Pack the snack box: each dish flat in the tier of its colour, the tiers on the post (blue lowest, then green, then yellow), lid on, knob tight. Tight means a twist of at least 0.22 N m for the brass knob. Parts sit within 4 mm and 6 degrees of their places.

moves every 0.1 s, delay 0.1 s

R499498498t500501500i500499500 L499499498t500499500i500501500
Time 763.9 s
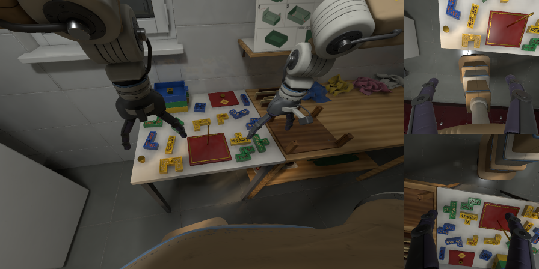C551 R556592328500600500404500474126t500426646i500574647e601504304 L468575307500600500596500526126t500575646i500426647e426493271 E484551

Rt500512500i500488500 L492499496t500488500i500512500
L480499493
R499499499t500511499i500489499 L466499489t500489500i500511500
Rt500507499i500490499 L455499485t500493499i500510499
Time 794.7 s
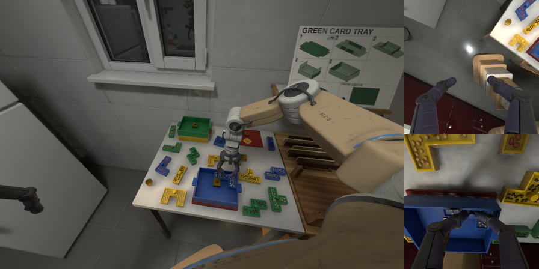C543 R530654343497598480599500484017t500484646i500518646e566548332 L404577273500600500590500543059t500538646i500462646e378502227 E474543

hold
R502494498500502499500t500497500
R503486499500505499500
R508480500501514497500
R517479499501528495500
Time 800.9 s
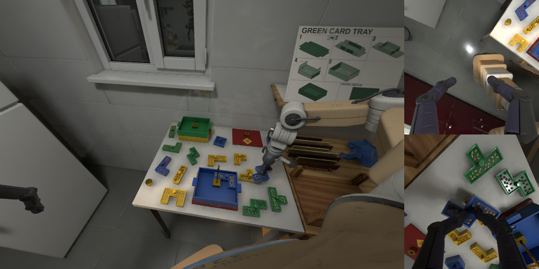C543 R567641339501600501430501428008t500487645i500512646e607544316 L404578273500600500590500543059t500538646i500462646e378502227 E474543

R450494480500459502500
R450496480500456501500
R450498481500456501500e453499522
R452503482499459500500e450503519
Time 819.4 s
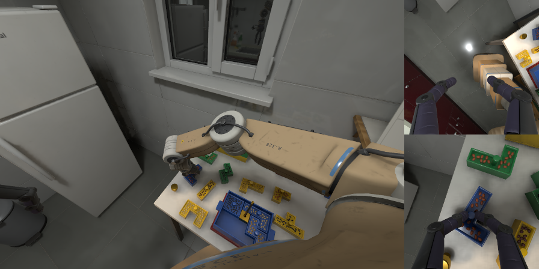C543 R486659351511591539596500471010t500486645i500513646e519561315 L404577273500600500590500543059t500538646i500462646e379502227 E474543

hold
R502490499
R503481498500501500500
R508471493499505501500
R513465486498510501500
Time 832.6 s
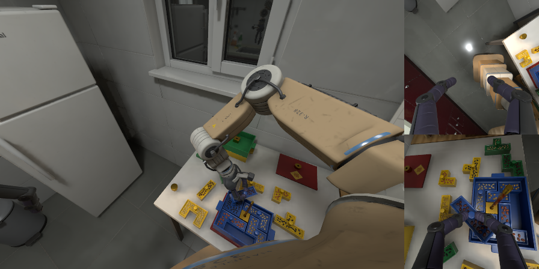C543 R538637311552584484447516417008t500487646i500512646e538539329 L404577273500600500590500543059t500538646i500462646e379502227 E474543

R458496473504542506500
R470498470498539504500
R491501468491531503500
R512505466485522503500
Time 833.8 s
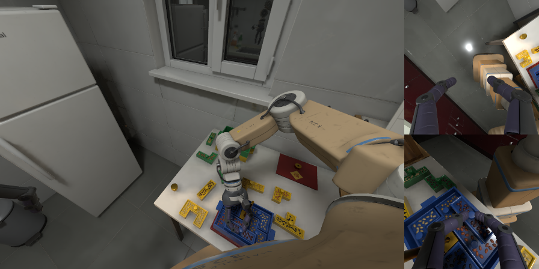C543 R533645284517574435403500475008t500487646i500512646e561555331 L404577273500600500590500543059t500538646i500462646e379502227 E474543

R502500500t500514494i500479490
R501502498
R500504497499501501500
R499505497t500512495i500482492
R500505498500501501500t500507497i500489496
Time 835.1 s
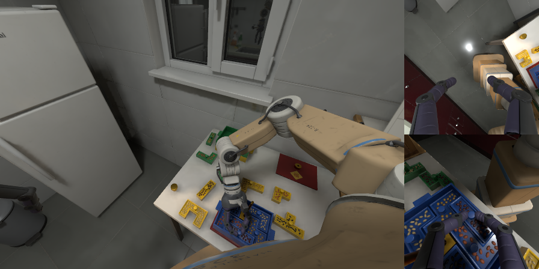C543 R532651283516574434403500476010t500486646i500512646e559559330 L404577273500600500590500543059t500538646i500462646e378502227 E474543

R502506498t500510496i500489496
Rt500512495i500487495
Rt500513494i500485493
Rt500515493i500483492
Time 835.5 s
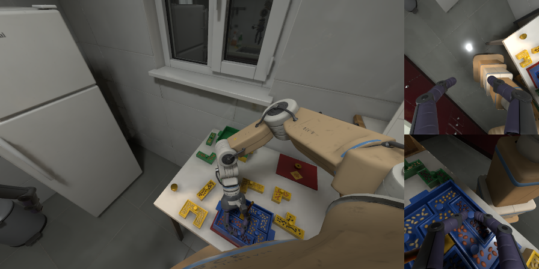C543 R532653283517573434403500475009t500486646i500511646e558561330 L404577273500600500590500543059t500538646i500462646e378502227 E474543

Rt500516492i500480490
R501501497
R501497497t500515493
R501492497
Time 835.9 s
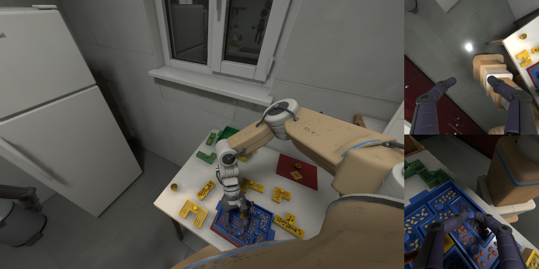C543 R532653283516574434403499475008t500486646i500511646e558561330 L404577273500600500590500543059t500538646i500462646e378502227 E474543

R501488497500500498500
R501487498t500511496i500487495
R500487499t500507497i500492497
R500488500
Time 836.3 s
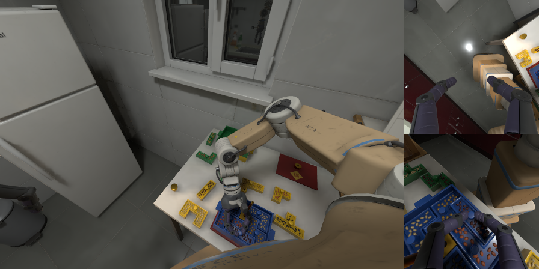C543 R532649283518573434403501475009t500486646i500512646e559559330 L404577273500600500590500543059t500538646i500462646e378502227 E474543

R500491499
R501496499500500499500
hold
hold
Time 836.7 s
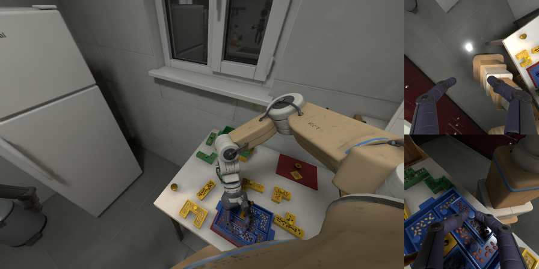C543 R532646283518573434403502476010t500486646i500513647e560557331 L404577273500600500590500543059t500538646i500462646e378502227 E474543

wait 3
R501499499
hold
hold
R501503499499499502500
R501506499499499503500
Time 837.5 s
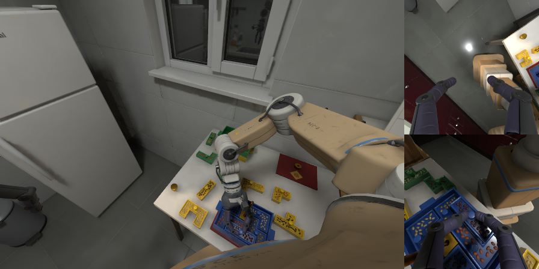C543 R532646283518573434403502475010t500486646i500513647e560557331 L404577273500600500590500543059t500538646i500462646e378502227 E474543

R501507499
R501506498500500501500
R500504499
R500501499
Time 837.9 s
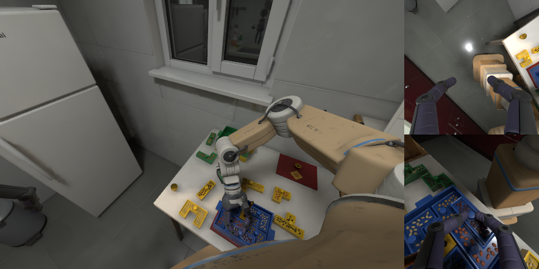C543 R533649283517573434403499475010t500486646i500513647e560559330 L404577273500600500590500543059t500538646i500462646e378502227 E474543

hold
hold
R500504498501500500500
R500508498501500499500
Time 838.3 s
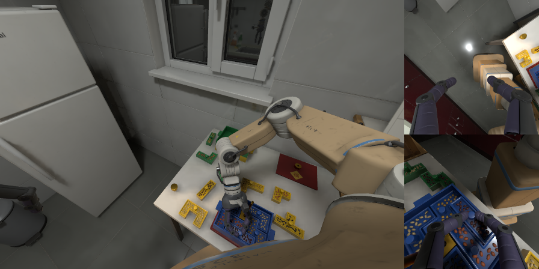C543 R533650283517573434403499475010t500486646i500513647e560559330 L404577273500600500590500543059t500538646i500462646e378502227 E474543

R501508499501500499500
R501506499t500509496i500490496
R500503498t500511496i500488495
Rt500513495i500486494
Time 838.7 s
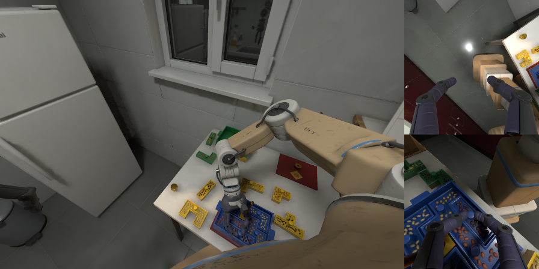C543 R533653283517573434403500475009t500485646i500511646e559561329 L404577273500600500590500543059t500538646i500462646e378502227 E474543

Rt500514494i500484493
Rt500516493i500482492
R500501498
R500497498
R500492498
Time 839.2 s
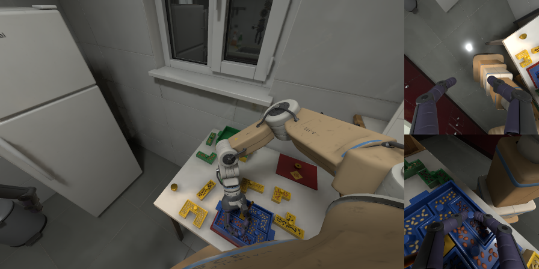C543 R532653283516574434403499475008t500485646i500511646e559561330 L404577273500600500590500543059t500538646i500462646e378502227 E474543

R500488498
R501487499501500499500t500513494i500484492
R501487499t500508497i500490496
R501488499500500499500t500507497i500492497
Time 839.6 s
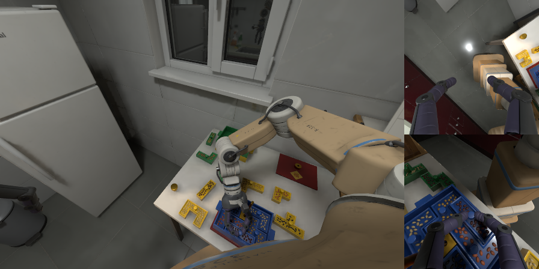C543 R533649283517574435403501475009t500486646i500512646e560559330 L404577273500600500590500543059t500538646i500462646e378502227 E474543

R501492499
Ri500490496
Rt500509497i500487495
R500499499t500511496i500485494
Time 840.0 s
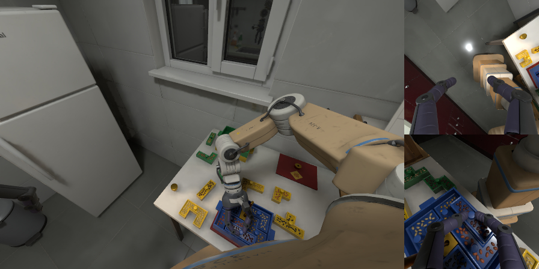C543 R533646283518574435403501475009t500486646i500512646e561557331 L404577273500600500590500543059t500538646i500462646e378502227 E474543

Rt500513495i500482492
R500501499t500514493i500480490
R499503498500501500500t500514493i500479490e494500500
R499503498
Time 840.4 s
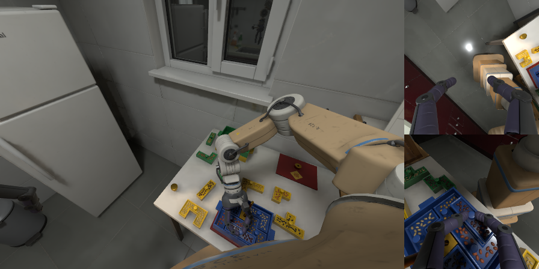C543 R532647283518574435403501475008t500487646i500512646e560558331 L404577273500600500590500543059t500538646i500462646e378502227 E474543

R500502498
R501502498
R501502499
hold
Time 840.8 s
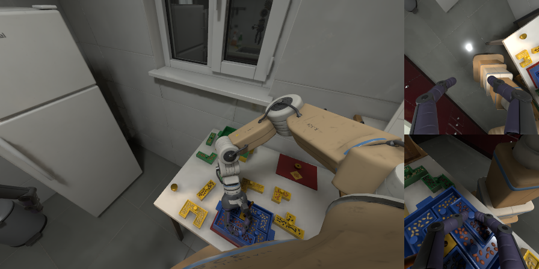C543 R532649283517574435403501476008t500487645i500512646e559558330 L404577273500600500590500543059t500538646i500462646e378502227 E474543

R501500499
R500499499
R499499499
R499499498
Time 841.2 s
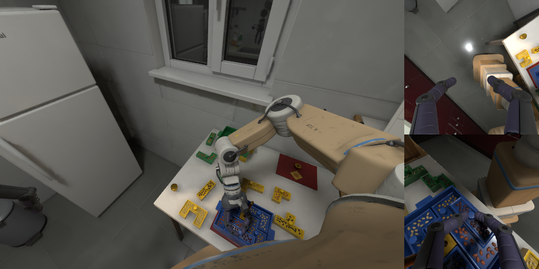C543 R532649283517574435403501476008t500487645i500512646e559558330 L404577273500600500590500543059t500538646i500462646e378502227 E474543

hold
R500499497
R501499497
R501501498
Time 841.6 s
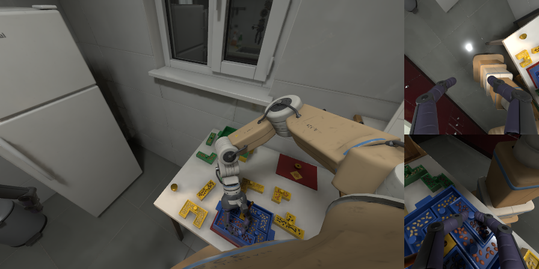C543 R532649282517574435403501476008t500487645i500512646e559558330 L404577273500600500590500543059t500538646i500462646e378502227 E474543

R501502499
R500501499
R500500499
hold
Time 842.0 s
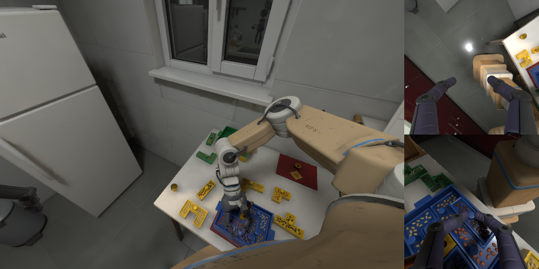C543 R532650282517574435403501476008t500487645i500512646e559559330 L404577273500600500590500543059t500538646i500462646e378502227 E474543

hold
hold
R501504499501500500500
R501509498
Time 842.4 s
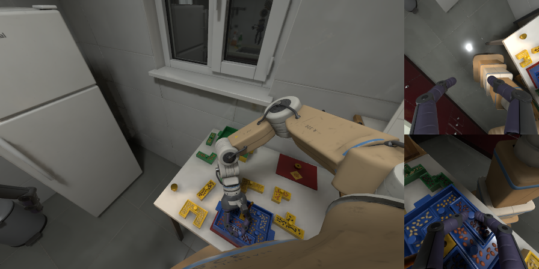C543 R532650282517574435403501476008t500487645i500512646e559559330 L404577273500600500590500543059t500538646i500462646e378502227 E474543

R501508499501500500500
R501505499
R501503498
R501502498501500500500
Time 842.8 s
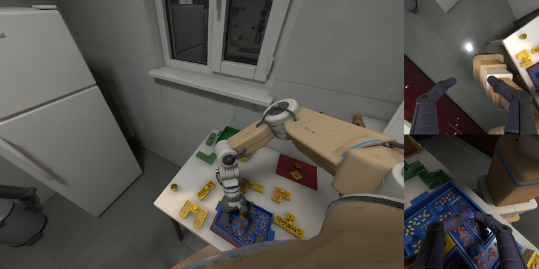C543 R532653283517574435403501476008t500486645i500511646e558561330 L404577273500600500590500543059t500538646i500462646e378502227 E474543

hold
hold
R500497498
R500492497
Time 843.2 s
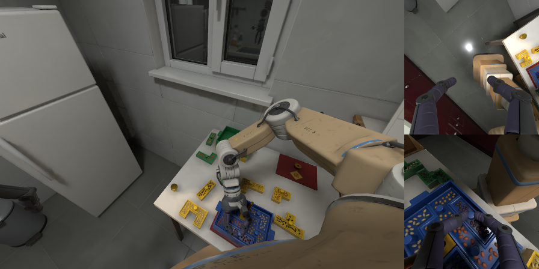C543 R532653283516575436403501476008t500486645i500511646e559561330 L404577273500600500590500543059t500538646i500462646e378502227 E474543

R500488497
R501487499
R501487499500500499500
R500488499
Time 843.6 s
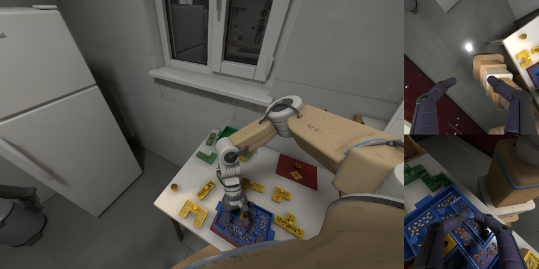C543 R532648282517575436403502476008t500486645i500512646e560558331 L404577273500600500590500543059t500538646i500462646e378502227 E474543

R500492499
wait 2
R501499499
hold
R500501498
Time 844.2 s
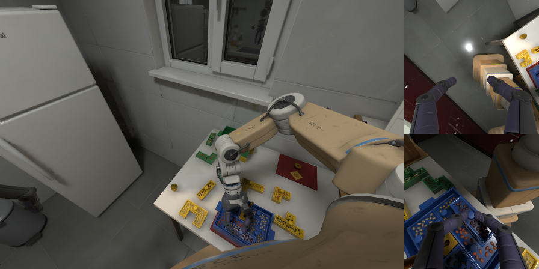C543 R532647282517575436403502476008t500486645i500512646e561557331 L404577273500600500590500543059t500538646i500462646e378502227 E474543

R499503497500500499500
R499504497
R500503498
R500502498501501500500
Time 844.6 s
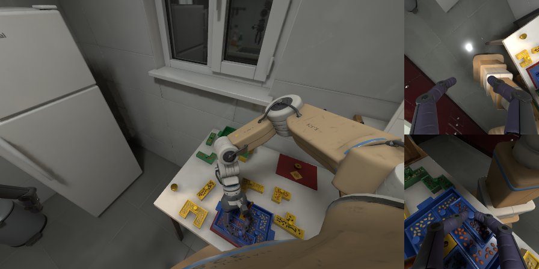C543 R532648282518575436403503476008t500486645i500511646e559558330 L404577273500600500590500543059t500538646i500462646e378502227 E474543

R500501498
R501501498
R501501499
R500500499
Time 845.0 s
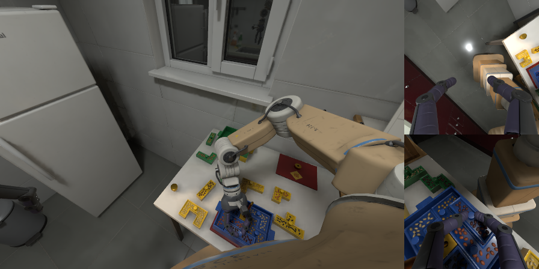C543 R532649282518575436403504477008t500486645i500512646e559559330 L404577273500600500590500543059t500538646i500462646e378502227 E474543

R499499499
R499498498
R499498497
R500499497
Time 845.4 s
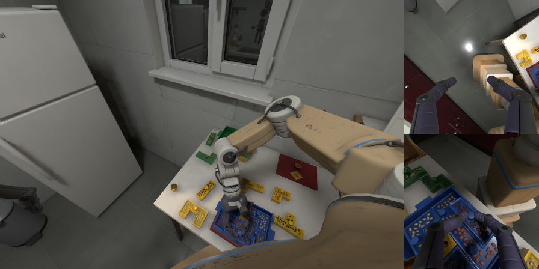C543 R532649282518575436403504477008t500486645i500511646e559559330 L404577273500600500590500543059t500538646i500462646e378502227 E474543

hold
R501501498
R500502499
R500501499
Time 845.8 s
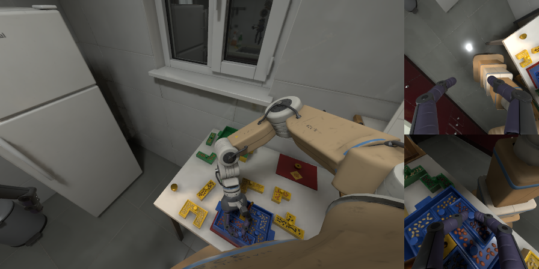C543 R532650282518575436403504477008t500486645i500511646e559559330 L404577273500600500590500543059t500538646i500462646e378502227 E474543

R500500498
hold
hold
R501505497502500501500
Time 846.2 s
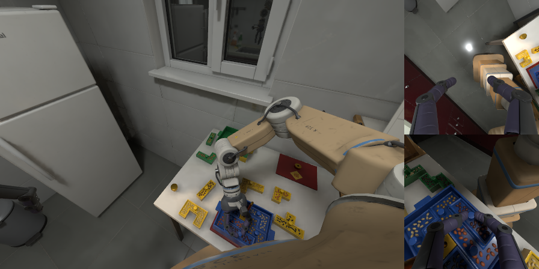C543 R532650282518575436403503477008t500486645i500511646e559559330 L404577273500600500590500543059t500538646i500462646e378502227 E474543

R501509497504500501500
R501508497
R500507498502500500500i500482492
hold
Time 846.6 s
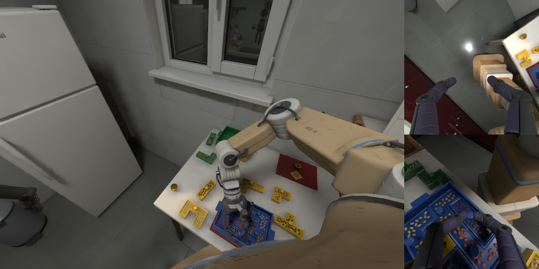C543 R532653282517577439403503477008t500485646i500509645e559560330 L404577273500600500590500543059t500538646i500462646e378502227 E474543

R500503497i500484493
hold
hold
hold
hold
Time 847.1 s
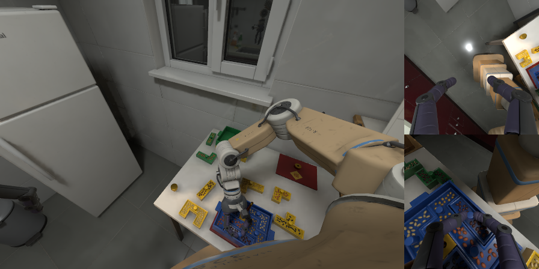C543 R532653282517578439403503477008t500485646i500510645e560561330 L404577273500600500590500543059t500538646i500462646e378502227 E474543

hold
hold
Rt500517492
hold
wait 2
